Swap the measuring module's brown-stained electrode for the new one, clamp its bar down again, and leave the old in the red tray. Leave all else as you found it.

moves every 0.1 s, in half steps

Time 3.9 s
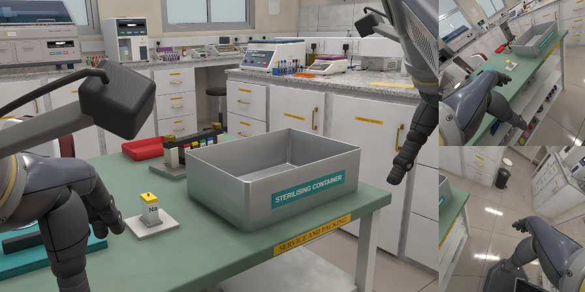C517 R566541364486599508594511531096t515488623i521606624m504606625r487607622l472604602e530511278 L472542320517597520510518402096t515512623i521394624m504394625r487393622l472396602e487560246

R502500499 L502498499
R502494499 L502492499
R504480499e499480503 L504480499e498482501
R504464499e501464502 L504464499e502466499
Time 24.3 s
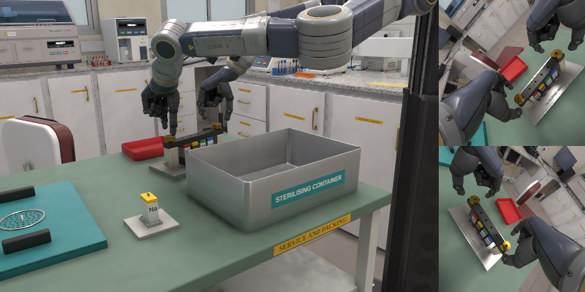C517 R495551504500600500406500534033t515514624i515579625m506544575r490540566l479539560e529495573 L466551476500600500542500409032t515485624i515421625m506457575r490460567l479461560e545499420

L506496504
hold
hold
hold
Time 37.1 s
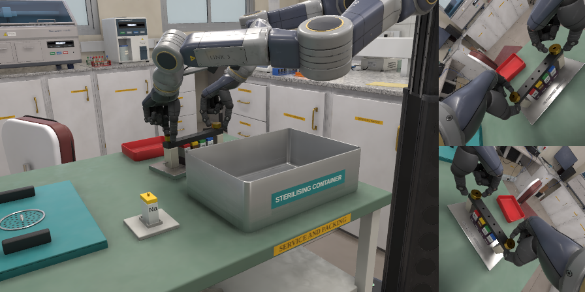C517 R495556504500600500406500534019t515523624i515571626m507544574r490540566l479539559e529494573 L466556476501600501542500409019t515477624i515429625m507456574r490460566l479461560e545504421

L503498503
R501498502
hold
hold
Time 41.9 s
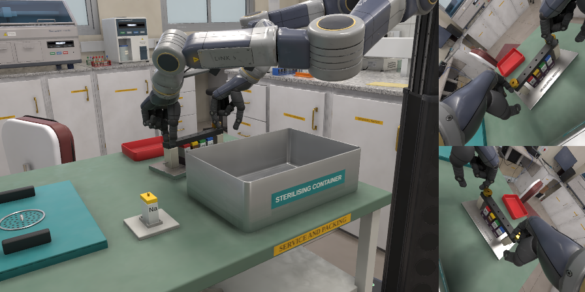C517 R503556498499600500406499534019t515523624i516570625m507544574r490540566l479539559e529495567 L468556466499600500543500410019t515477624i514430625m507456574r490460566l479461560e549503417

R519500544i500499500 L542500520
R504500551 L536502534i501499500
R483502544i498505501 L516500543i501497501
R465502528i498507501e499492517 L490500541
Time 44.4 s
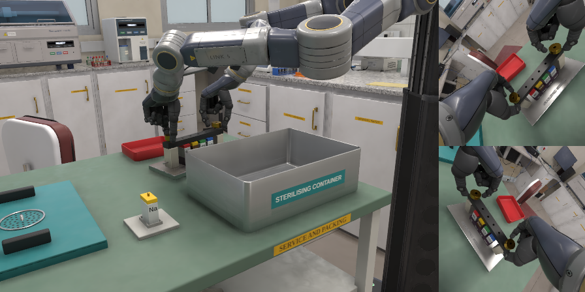C517 R495557505500600500406500534019t515523624i515571626m507544574r490540566l479539559e529495573 L466557477500600500542500409019t515477624i515430625m507456574r490460566l479461560e545503421

hold
hold
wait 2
R510498499 L505498496
R515496493 L505496490
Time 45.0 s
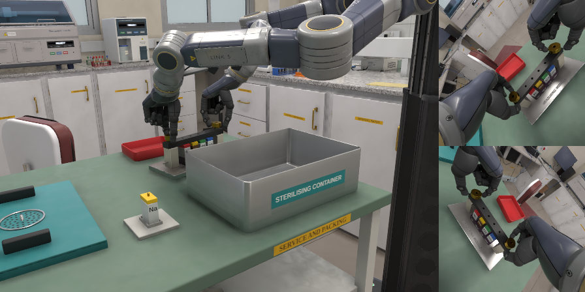C517 R496556504500600500406500534019t515523624i515571626m507544574r490540566l479539559e529495573 L466557476500600500542500409019t515477624i515429625m507456574r490460566l479461560e546504421

R512496479e498496475 L495496478
R512498465e499494465 L484498470
R523500467 L492498463
R535500484i500497499 L512498465i501504500
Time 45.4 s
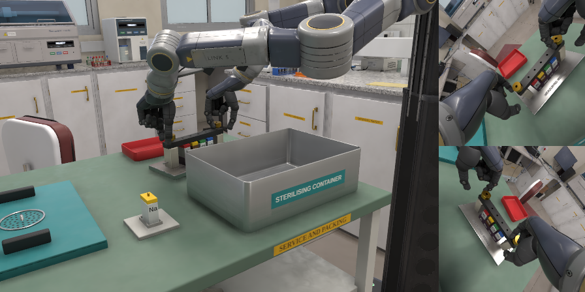C517 R500556498500600500406500534019t515523624i515571626m507544574r490540566l479539559e529494567 L464557469500600500542500409019t515477624i515429625m507456574r490460566l479461560e546503421

R538498507 L532498481i500501500
R533498529i500500499 L543498503
R518498542i500501500 L545498521
R503500547e498496540 L537500536e510502491
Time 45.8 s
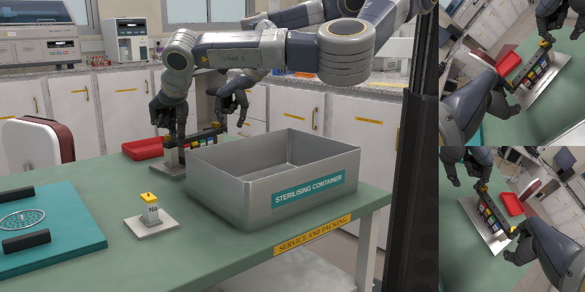C517 R505556503499600500406499534017t515523624i516566624m507544574r490540566l479539559e529496571 L473556468499600500543500410017t515477624i515433625m507456574r490460566l479461560e552505415

R481502540i499505501 L514500544i500496501
R466502524i499506501 L490500539
R463500497i499505501 L471500522i500498500
R472498473 L463500502
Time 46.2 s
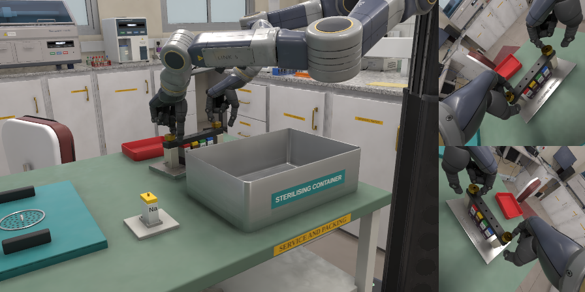C517 R498556506500600500406500534020t515523624i514573626m507544574r490540566l479539559e529495575 L469557476500600500542500409019t515477624i516430626m507456574r490460566l479461560e549505418

R487498460 L462498481
R500498456500498500500 L471498469
R524498463i501496500e500498462 L490498463
R541498478i501496500e501498477 L514498466i500503500
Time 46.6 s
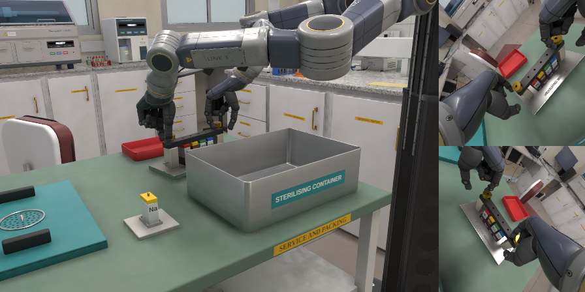C517 R500556497500600500406500534020t515523624i515573626m507544574r490540566l479539559e529495567 L464557469500600500542500409019t515477624i515428626m507456574r490460566l479461560e546503421

R546498504e501502502 L532496481
R542500531 L542496501
R522500548 L545500521
R500498552 L537502536i500498500e510502491
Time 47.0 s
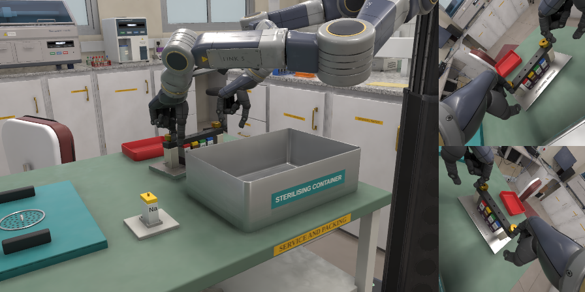C517 R506556503499600500406499534019t515523624i515570626m507544574r490540566l479539559e529495571 L472556468500600500543500410017t515477624i515434625m507456574r490460566l479461560e552505415

R477498539 L514500544i500495500
R460500519 L492500540
R460500494e497490490 L473500521
R469498476i500500499 L462498500
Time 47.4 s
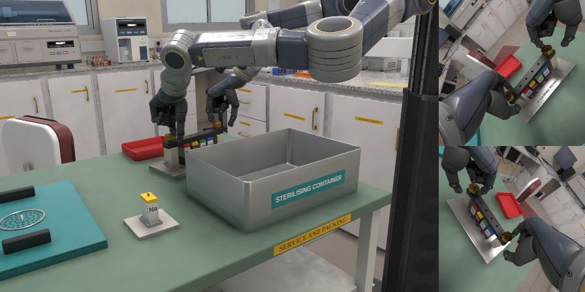C517 R498556506500600500406500534020t515523624i515573626m507544574r490540566l479539559e529494575 L469557476500600500542500409019t515477624i516429625m507456574r490460566l479461560e549505418

R479498482 L463498483
R484500495i500497499 L471498469
R492500502i500498500 L491498465i500504500
Ri500499500 L512498467i500504500
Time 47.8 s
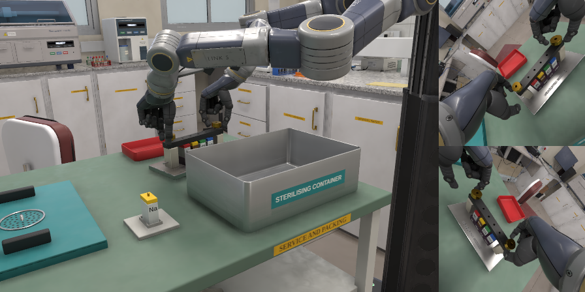C517 R495557504500600500406500534019t515523624i515570625m507544574r490540566l479539559e529494573 L465557469500600500542500409020t515477624i515428625m507456574r490460566l479461560e546503421

R503498503 L532498481
L542498501e525504475
L544500519
L539500536
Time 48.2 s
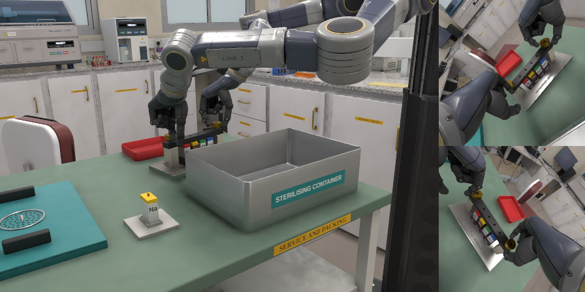C517 R495556504500600500406500534019t515523624i515570625m507544574r490540566l479539559e529494573 L472556468500600500543500410016t515477624i515435625m507456574r490460566l479461560e552505415

L519500544i500496501
L493500542i500495501
L472500524
L463498502
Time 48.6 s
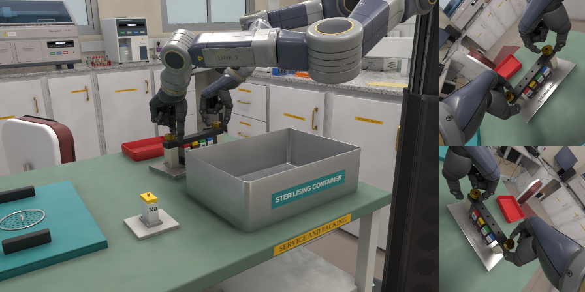C517 R495557505500600500406500534019t515523624i515570625m507544574r490540566l479539559e529494573 L469557476500600500542500409019t515477624i516430626m507456574r490460566l479461560e549505418

L463498483i499498500
L469498468
L488500458i499504499e497490499
L514498458
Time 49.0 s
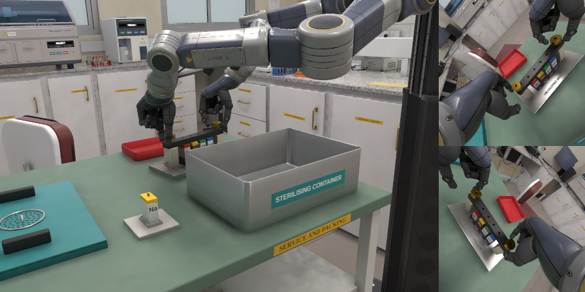C517 R495557504500600500406500534019t515523624i515570625m507544574r490540566l479539559e529494573 L464557468500600500542500409019t515477624i515429625m507456574r490460566l479461560e546503421

L534496470
L549498495
L548498518
L535498537
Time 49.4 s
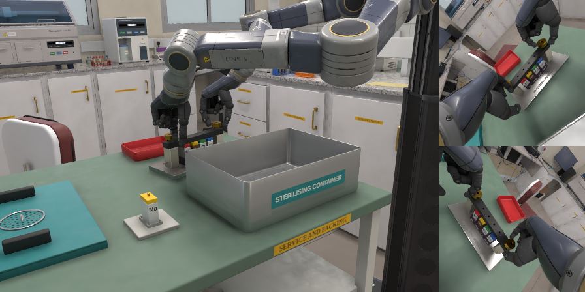C517 R495556504500600500406500534019t515523624i515570625m507544574r490540566l479539559e529494573 L474556468500600500542500409019t515477624i515429625m507456574r490460566l479461560e553506414

L509500546
L485500545e469488523
L468498525e465486528
L463498508
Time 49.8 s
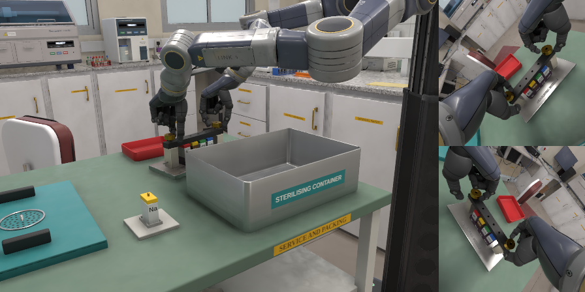C517 R495556505500600500406500534019t515523624i515570625m507544574r490540566l479539559e529494573 L469556475500600500542500409020t515477624i515427625m507456574r490460566l479461560e549504418

L472498505i500501500
L489500510
L497498511
hold
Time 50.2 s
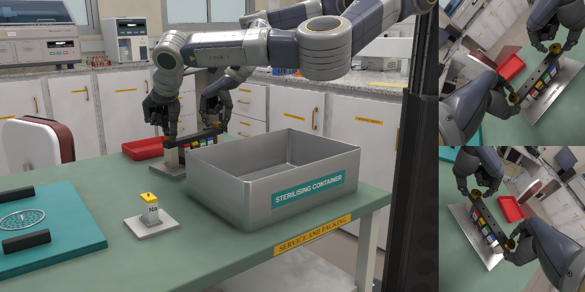C517 R495557504500600500406500534019t515523624i515570625m507544574r490540566l479539559e529494573 L466557477500600500542500409019t515477624i515429625m507456574r490460566l479461560e545504421

hold
hold
hold
hold
R508498499 L504498494
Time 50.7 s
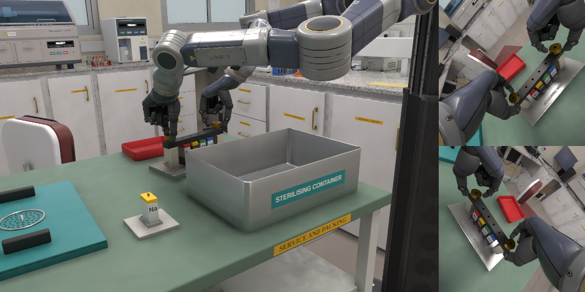C517 R495556504500600500406500534019t515523624i515570625m507544574r490540566l479539559e529494573 L466557477500600500542500409019t515477624i515429625m507456574r490460566l479461560e545504422

R513496494 L506496487
R513498477 L495496478
R512498465 L484498470
R522500470 L493500465i500503500
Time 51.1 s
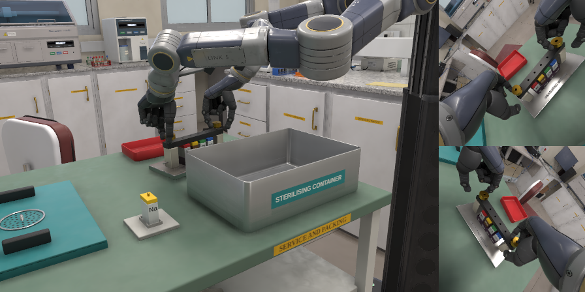C517 R498556499500600500406500534019t515523624i515571625m507544574r490540566l479539559e529494568 L464557471500600500542500409020t515477624i515429625m507456574r490460566l479461560e545504421

R535500484 L512498467
R538498507e499498504 L532496481i500501500e522502476
R532496527 L542496501e525502473
R518498542 L542498520
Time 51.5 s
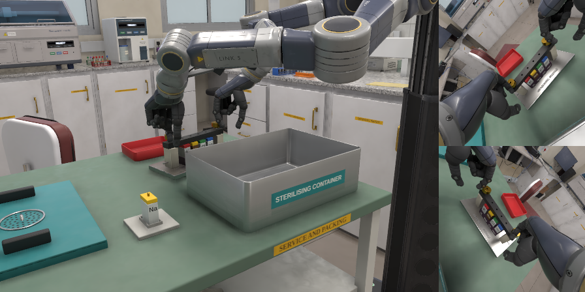C517 R505556500500600500406500533017t515523624i516567625m507544574r490540566l479539559e529495569 L471556467500600500543500410017t515477624i515433625m507456574r490460566l479461560e550504416

R503500549i499503501 L535500535i500497500
R482500542i499505501 L512500542
R466502524i499506501 L490500539
R465500495i499504500 L473500521
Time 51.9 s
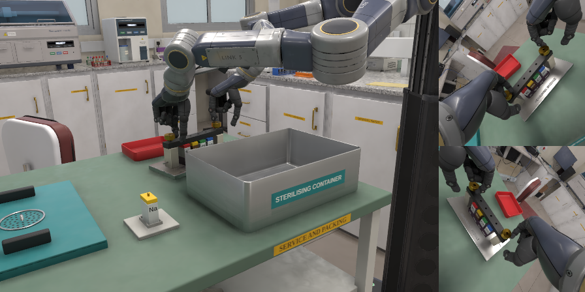C517 R500556507500600500406500534019t515523624i515571625m507544574r490540566l479539559e529495576 L471556475500600500542500409019t515477624i515430625m507456574r490460566l479461560e550505417

R471498476e496492470 L465498503
R479498482i500499500e497492478 L476498504i500501500
R485500499e499496496 L489500512
R492498507i501498500
